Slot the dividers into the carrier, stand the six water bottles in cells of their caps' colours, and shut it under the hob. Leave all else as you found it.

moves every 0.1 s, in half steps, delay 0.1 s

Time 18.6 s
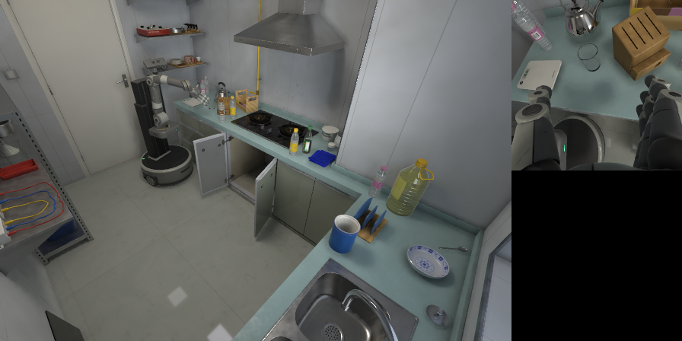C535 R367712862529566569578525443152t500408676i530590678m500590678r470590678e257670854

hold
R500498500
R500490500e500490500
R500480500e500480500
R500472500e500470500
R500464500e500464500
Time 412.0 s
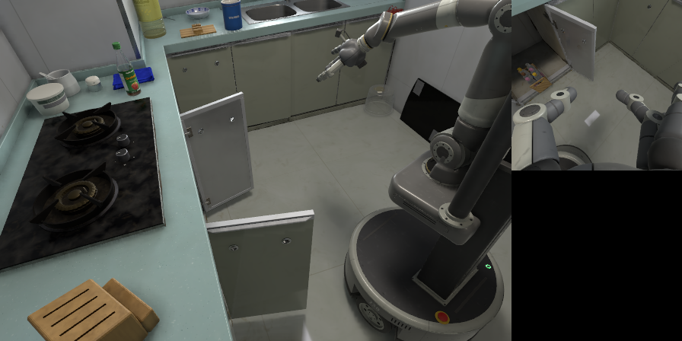C543 R560646550438569537550498586069t500453676i530625657m500545678r470625657e646567440

B568496457
B567496457
B566497461
B563497464
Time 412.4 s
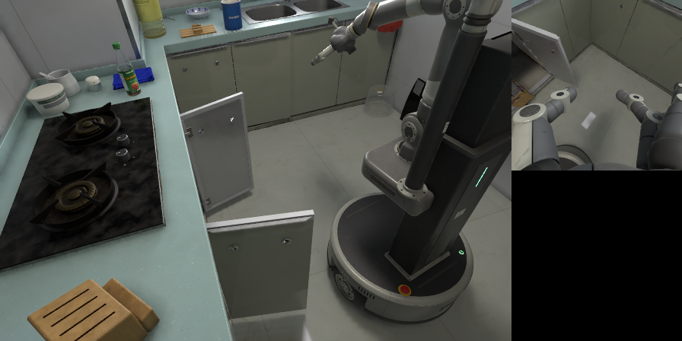C543 R562646592444569546563498578069t500453676i530625657m500545678r470625657e628567474

B559497464
B554497467
B549498472
B542498477
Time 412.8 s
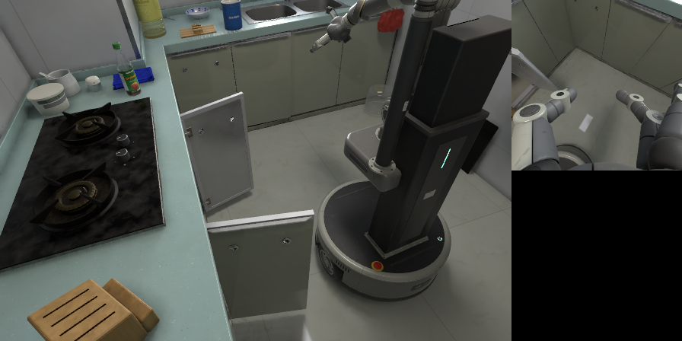C543 R567646623450569552571498570069t500453676i530625657m500545678r470625657e620567497

B535498481
B527499486
R498500499 B519499492
B510499494
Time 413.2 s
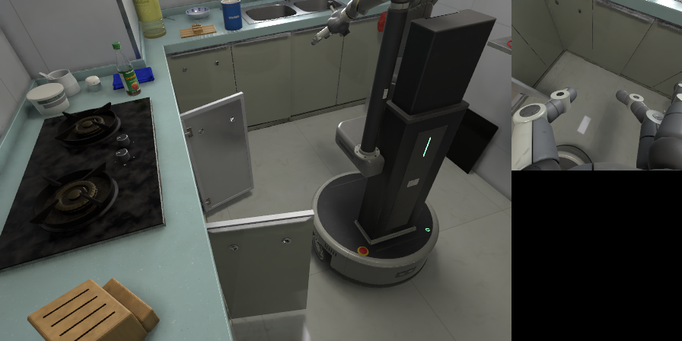C543 R570646640453569555575498566069t500453676i530625657m500545678r470625657e616567510

B503499499
B500499506
B500499515
B501499525
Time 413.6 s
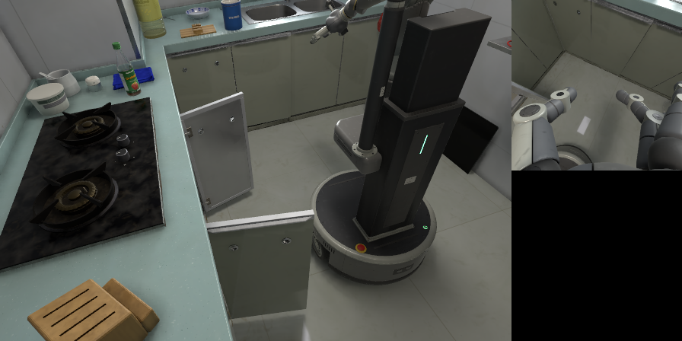C543 R569646641453569555574498567069t500453676i530625657m500545678r470625657e616567510

B501499535
B501499544
R498500499 B502499552
B502499559
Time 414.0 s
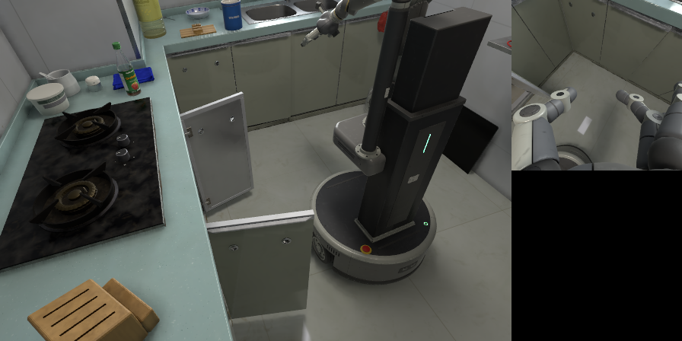C543 R552646634446569548566498575069t500453676i530625657m500545678r470625657e614567510

B502499565
B503499570
B503499574
B503499577
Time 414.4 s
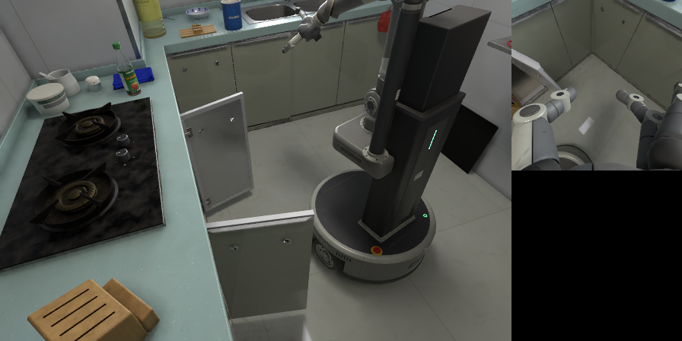C543 R525646617437569536549498587069t500453676i530625657m500545678r470625657e611567509

R500498498 B504499579
B504499580
B503499580
B503499578
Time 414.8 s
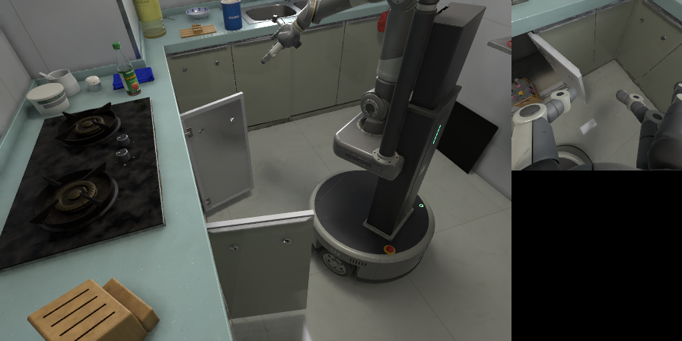C543 R498646591431569520526498597069t500453676i530625657m500545678r470625657e608567508

B504499575
B504499571
B503499566
B503499559
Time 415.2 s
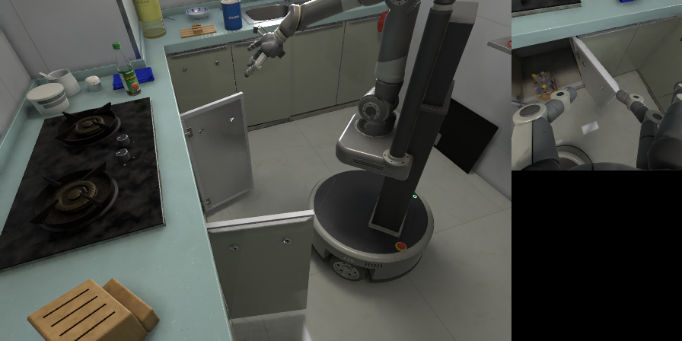C543 R481646566428569506506498600069t500453676i530625657m500545678r470625657e607567506

B503499552
R500500502 B503499545
B502499537
R500500502 B502499528
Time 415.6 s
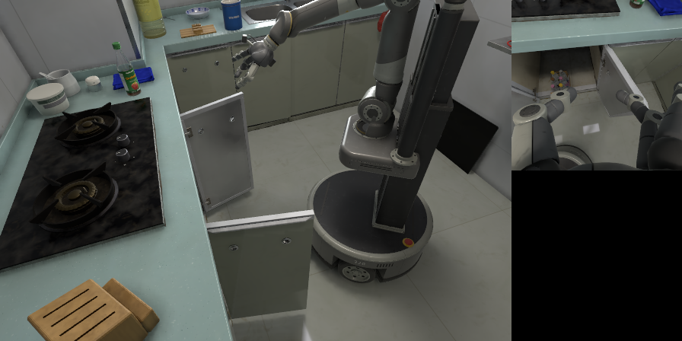C543 R471646540428569493489498599069t500453676i530625657m500545678r470625657e605567504

B501499517
R501500504 B501498508
hold
hold
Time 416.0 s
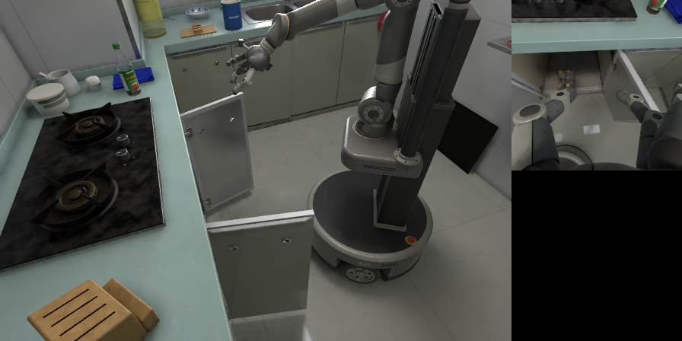C543 R469646534428569490484498599069t500453676i530625657m500545678r470625657e605567504

hold
B500500500
R500504500
R500516500e500516500
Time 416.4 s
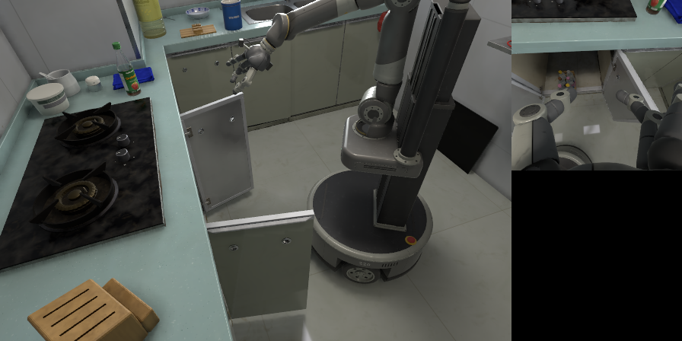C543 R469646534428569489484498599069t500453676i530625657m500545678r470625657e605567504

R500530500e500532500
R500542500e500540500
R500550500e498540500
R500550500e498540500
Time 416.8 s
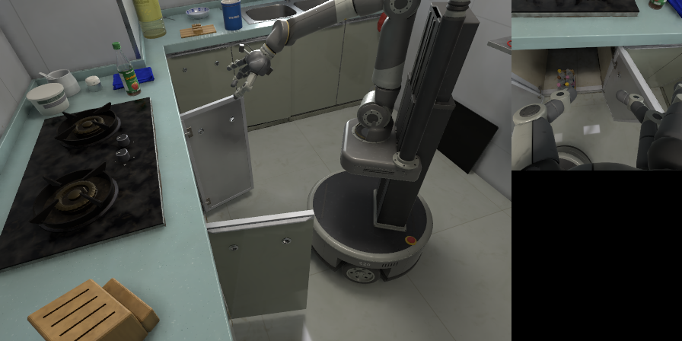C543 R469654534428569489484498599069t500453676i530625657m500545678r470625657e604575504

R500540500e500540500
R500536500e502540500
R500538500e500540500
R500538500e500540500
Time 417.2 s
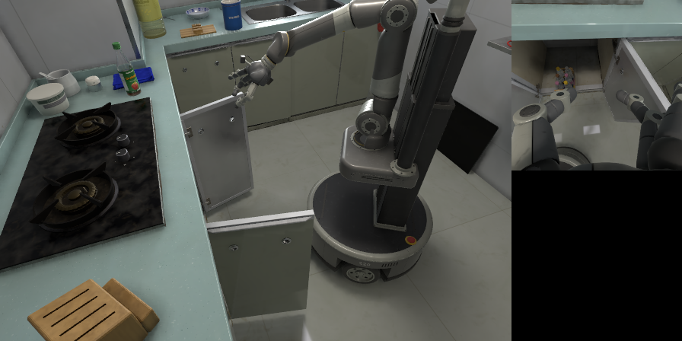C543 R469664534428569489484498599069t500453676i530625657m500545678r470625657e604584504

R500540500e500540500
R500538500e500540500
R500538500e500540500
R500538500e500540500
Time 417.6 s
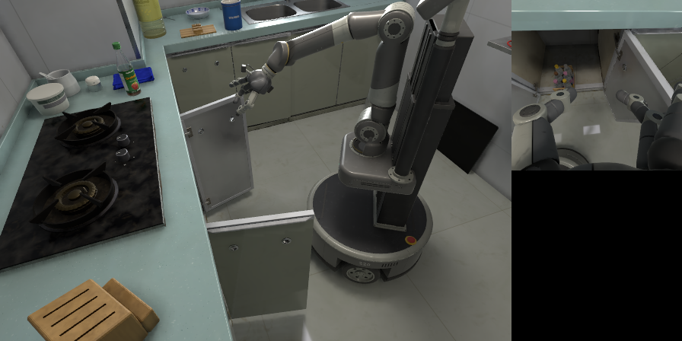C543 R469673534428569489484498599069t500453676i530625657m500545678r470625657e604593504

R500532500e502540500
R500520500e503534497
hold
hold
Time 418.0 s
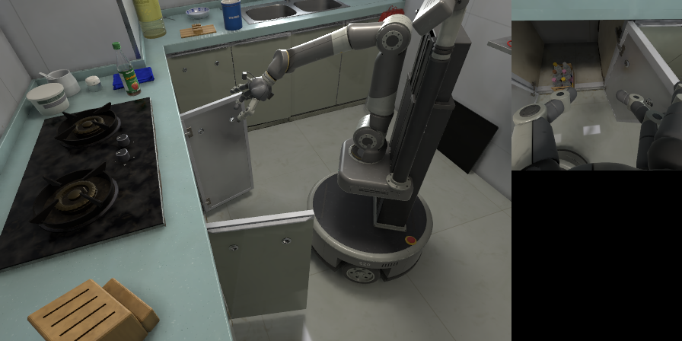C543 R469678534428569489484498599069t500453676i530625657m500545678r470625657e604599504

hold
hold
hold
R487518489501500496500
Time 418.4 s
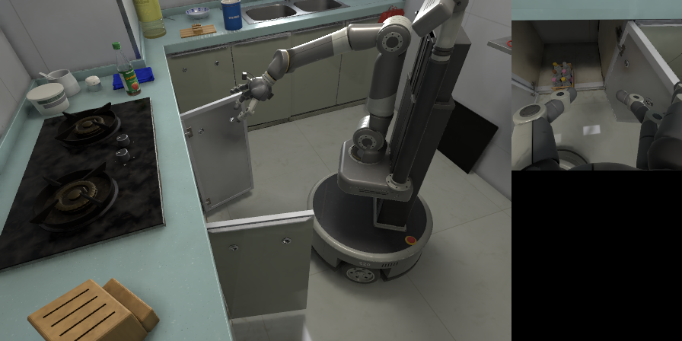C543 R469678534428569489484498599069t500453676i530625657m500545678r470625657e605599503

R472536476502500489500
R457558459503502485500
R448570447504502483500
R446582439504502483500
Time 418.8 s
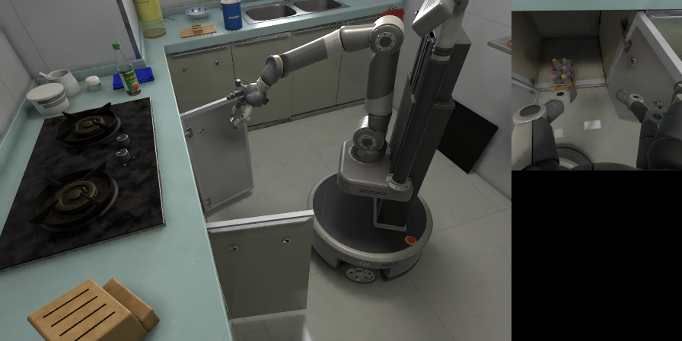C543 R462688527435575491484498599069t500453676i530625657m500545678r470625657e593600508

R449586434502502483500
R454588431501504487500
R461592431502504491500
R468594434501504494500
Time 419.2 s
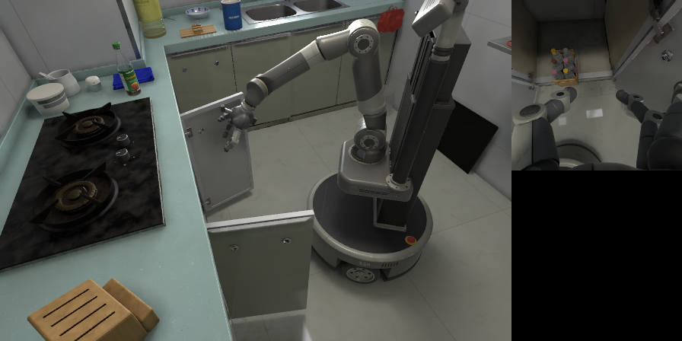C543 R451708512444583493486498599069t500453676i530625657m500545678r470625657e574604510

R474598434501506496500
R483602436500504500500
R489604437499502504500
R495606446500502508500
